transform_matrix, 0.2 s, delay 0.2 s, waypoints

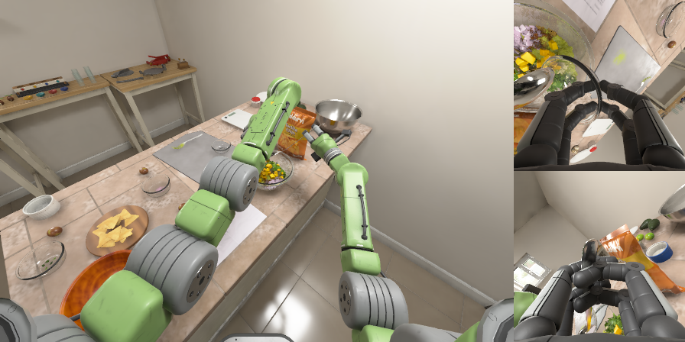R 741 -196 250, 95 31 5, 25 -65 -71, 0, tips 19 16 125, 18 -15 94, -18 -21 97, -18 8 125. L 715 27 198, 26 41 -87, 7 89 44, 0, tips 18 6 146, 18 -10 145, -18 -10 145, -18 4 146. Base. Head 0 45. Camera 117 -1 646, 71 0 -71, 0 -100 0
right matrix: 0.190 0.251 0.949 0.741 -0.691 -0.652 0.311 -0.196 0.697 -0.715 0.050 0.250; gripper: 0.000; thumb: 0.019 0.016 0.125; index: 0.018 -0.015 0.094; middle: -0.018 -0.021 0.097; ring: -0.018 0.008 0.125
left matrix: -0.964 0.074 0.257 0.715 0.178 0.893 0.413 0.027 -0.199 0.443 -0.874 0.198; gripper: 0.000; thumb: 0.018 0.006 0.146; index: 0.018 -0.010 0.145; middle: -0.018 -0.010 0.145; ring: -0.018 0.004 0.146
base: 0.000 0.000 0.000
head: 0.000 0.780

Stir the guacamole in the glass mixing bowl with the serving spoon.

right matrix: 0.194 0.251 0.948 0.735 -0.686 -0.657 0.314 -0.208 0.702 -0.711 0.045 0.259; thumb: 0.018 0.029 0.111; index: 0.018 -0.023 0.093; middle: -0.018 -0.024 0.099; ring: -0.018 0.019 0.117
left matrix: -0.963 0.073 0.258 0.714 0.177 0.896 0.407 0.026 -0.201 0.438 -0.876 0.199; thumb: 0.018 -0.005 0.140; index: 0.018 0.008 0.136; middle: -0.017 0.015 0.130; ring: -0.017 -0.015 0.135
head: 0.008 0.779
